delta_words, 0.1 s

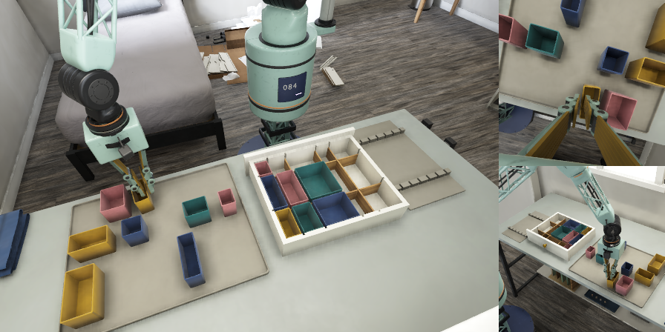R -343 640 505, 0 100 0, -89 0 -45, 13. Camera 713, -4 75 66, 100 5 0

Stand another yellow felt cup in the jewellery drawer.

R right 0 cw 1 close 13
